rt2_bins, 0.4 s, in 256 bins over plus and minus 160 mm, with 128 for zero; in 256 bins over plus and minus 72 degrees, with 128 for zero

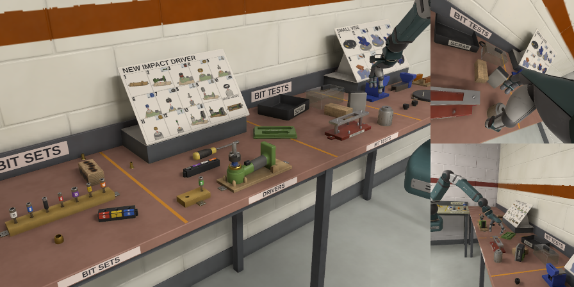R 486 -448 189, 0 0 -100, 67 -74 0, 72, tips 15 3 124, 21 90 125, 4 90 125. Base. Camera -165 1241 690, 63 -67 -40, -74 -67 -4

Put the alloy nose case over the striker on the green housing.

0 122 104 113 128 128 124 63 128 128 128 128 128 128 128 128 128 128 128 128
